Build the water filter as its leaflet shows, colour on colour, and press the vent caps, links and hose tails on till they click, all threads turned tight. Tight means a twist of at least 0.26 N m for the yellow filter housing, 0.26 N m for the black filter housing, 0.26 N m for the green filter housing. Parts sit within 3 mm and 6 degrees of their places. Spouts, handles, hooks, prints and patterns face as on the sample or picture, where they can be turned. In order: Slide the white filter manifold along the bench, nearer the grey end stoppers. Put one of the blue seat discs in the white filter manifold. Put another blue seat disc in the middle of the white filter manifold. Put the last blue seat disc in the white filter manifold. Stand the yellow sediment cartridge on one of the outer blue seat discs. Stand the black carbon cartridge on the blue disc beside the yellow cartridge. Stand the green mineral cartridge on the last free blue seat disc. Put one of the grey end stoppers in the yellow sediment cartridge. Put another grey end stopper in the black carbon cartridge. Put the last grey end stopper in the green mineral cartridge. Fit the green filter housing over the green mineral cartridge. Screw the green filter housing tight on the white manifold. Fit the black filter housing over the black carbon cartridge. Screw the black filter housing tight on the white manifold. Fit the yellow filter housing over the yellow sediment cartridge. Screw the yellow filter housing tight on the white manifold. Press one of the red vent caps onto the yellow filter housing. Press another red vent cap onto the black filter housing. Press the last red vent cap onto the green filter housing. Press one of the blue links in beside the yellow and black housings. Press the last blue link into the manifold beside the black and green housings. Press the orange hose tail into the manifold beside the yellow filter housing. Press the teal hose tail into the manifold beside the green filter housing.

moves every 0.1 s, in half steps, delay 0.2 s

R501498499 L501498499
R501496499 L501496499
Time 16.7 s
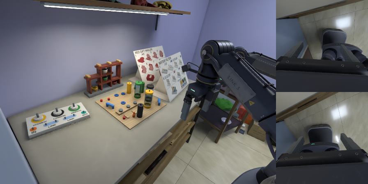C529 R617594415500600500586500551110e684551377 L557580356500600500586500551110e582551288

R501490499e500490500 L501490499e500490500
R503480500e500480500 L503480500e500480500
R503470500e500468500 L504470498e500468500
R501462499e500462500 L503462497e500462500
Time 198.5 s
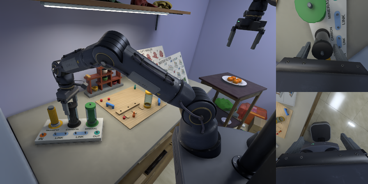C529 R632531438500600500599500487110e661488367 L421619399501600500491500400067e480527359

L501498497500382500500
L501498497500382500500
L500496500500384500500
L502496499500384500500
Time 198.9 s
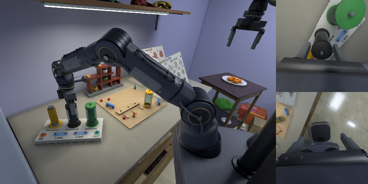C529 R632531438500600500599500487110e661489367 L420619398500600501574500432067e482525364

L502498496500384500500
L502498496500384500500
L502498499500382500500
L502498499500382500500
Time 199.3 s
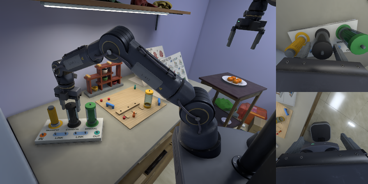C529 R632531438500600500599500487110e661488367 L420619398500600500600500499067e483524367

L501498497500384500500e506500515
L502498496500382500500
L502498496500384500500
L502498499500382500500
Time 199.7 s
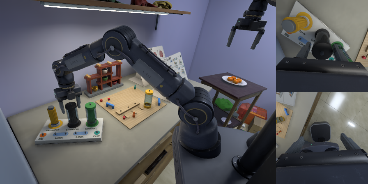C529 R632531438500600500599500487110e661489367 L420619398499600500559501581067e485523372

L502498499500384500500
L503498498500384500500
L502498496500382500500
L503498498500382500500
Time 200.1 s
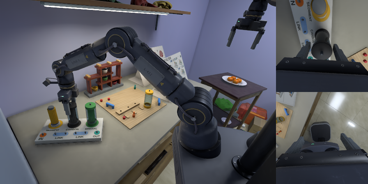C529 R632531438500600500599500487110e661489367 L420619398500600499489501599067e486523376

L502498499500382500500
L502498499500390500500
L501498497500402500500e502504511
L502498499500420500500
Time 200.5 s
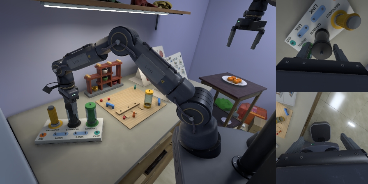C529 R632531438500600500599500487110e661489367 L420619398501600499413501549067e488524382

L502498496500436500500
L502498499500458500500
hold
hold
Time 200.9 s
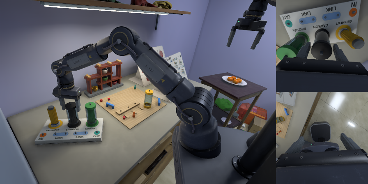C529 R632531438500600500599500487110e661488367 L421619398501600499400501507067e488524383

L502498496501500502500
hold
hold
L502496499
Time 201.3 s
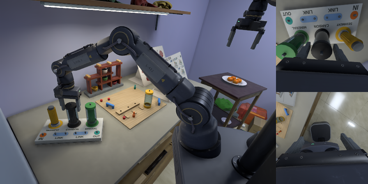C529 R632531438500600500599500487110e661488367 L420619398501600500400501502067e488524383

hold
hold
hold
L502496499
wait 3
L503498498500500500482
hold
hold
L501498497
hold
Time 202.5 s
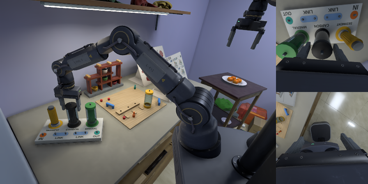C529 R632531438500600500599500487110e661488367 L421618399501600500400501503067e489524383

hold
hold
L501498497500500500495
L501500497500518500500
L501500497500550500500
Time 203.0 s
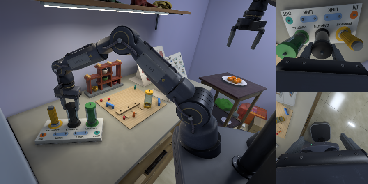C529 R632531438500600500599500487110e661488367 L421618399501600500400501503053e489524383

L501502497500580500500
L501502497500602500500
L501502497500616500500
L501502497500620500500
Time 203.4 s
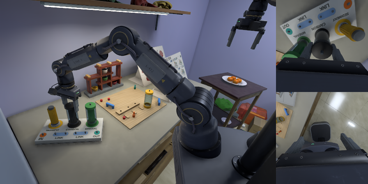C529 R632531438500600500599500487110e661488367 L421618399501600499409501542053e488524382

L501502497500618500500
L501502497500616500500
L499502498500618500500
L499502498500618500500
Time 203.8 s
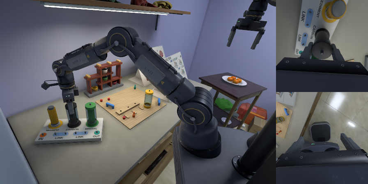C529 R632531438500600500599500487110e661488367 L421618398500600499471501596053e487523378

L500502500500618500500e491502472
L500502500500620500500
L500502500500618500500
L500502500500620500500
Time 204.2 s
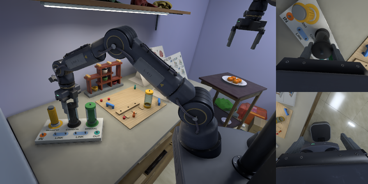C529 R632531438500600500599500487110e661488367 L421619398499600499552501585053e485523373

L500502500500620500500
L500502500500618500500
L500502500500618500500
L500502500500610500500
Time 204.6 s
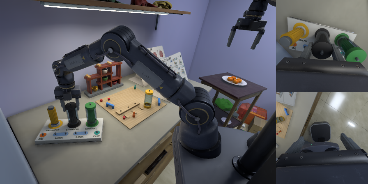C529 R632531438500600500599500487110e661488367 L421619398499600500599501517053e484524369

L502502499500604500500
L502502499500594500500
L502502499500578500500
L502502499500562500500
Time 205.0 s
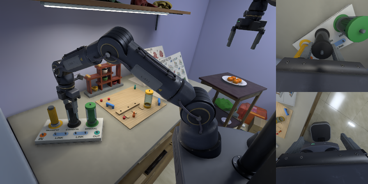C529 R632531438500600500599500487110e661488367 L420619398500600501583501444053e482525365

L502502499500548500500
L502502499500540500500
L502502499500530500500
hold
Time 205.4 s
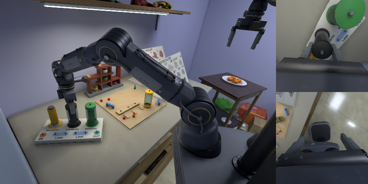C529 R632531438500600500599500487110e661488367 L420619398500600501553501415053e482525363

hold
hold
L502502499500512500523
hold
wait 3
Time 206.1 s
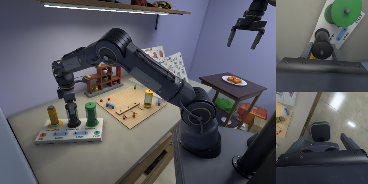C529 R632531438500600500599500487110e661488367 L421619398500600501549500413053e481526363

hold
hold
hold
L502488499
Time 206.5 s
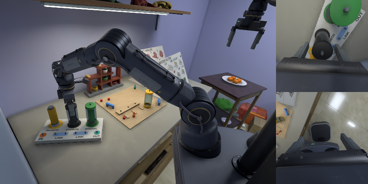C529 R632531438500600500599500487110e661488367 L420619399500600501545500411077e481526363

L502472499
L502452499e509484492
L503440498
L511440502500494500500
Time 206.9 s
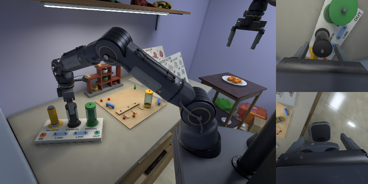C529 R632531438500600500599500487110e661488367 L420616399500600501545500411077e482525362

L525450512502486499500
L549460525500470500500
L578468539500452500500
L602476554500440500500
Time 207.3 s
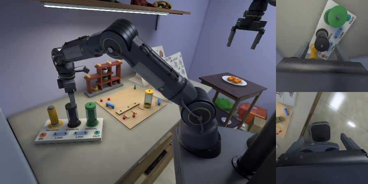C529 R632531438500600500599500487110e661488367 L424605400500600501551501414077e485519361

L613488559502432499500
L618496562502426499500
L617500561499426498500
L619504561499426498500
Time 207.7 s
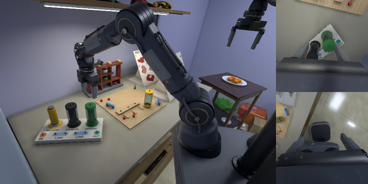C529 R632531438500600500599500487110e661488367 L445601412500600501583501444077e496507365

L617508561502426499500
L621508563502426499500
L618510562499426498500
L618510562499426498500e516500530
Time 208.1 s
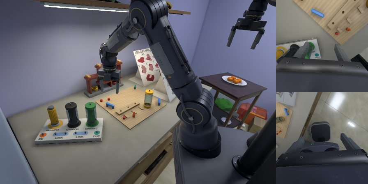C529 R632531438500600500599500487110e661488367 L469603425499600501600501494077e505501369

L621512563502424499500e514504534
L617510561502426499500
L615510559500426500500
L613512559499428498500
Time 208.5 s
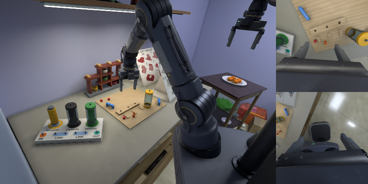C529 R632531438500600500599500487110e661489367 L493605439499600501589500545077e509500376

L602510554502436499500
L588508547502444499500
L574504537502454499500
L555504528500466500500
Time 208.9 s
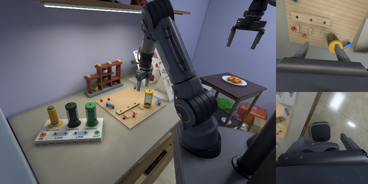C529 R632531438500600500599500487110e661489367 L518608452500600500554500584077e515502389

L536502517500476500500
L520500508500486500500
hold
hold
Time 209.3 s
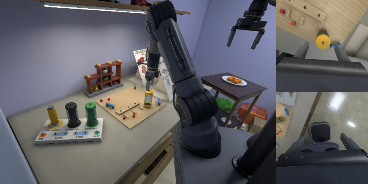C529 R632531438500600500599500487110e661489367 L526609457499600500537500593077e519503394

hold
hold
hold
L501500497
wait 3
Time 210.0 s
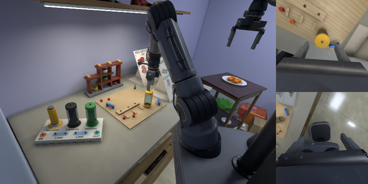C529 R632531438500600500599500487110e661489367 L526609457500600500537500593077e519504394

L502512499
L502526499
L502538499
L499544498
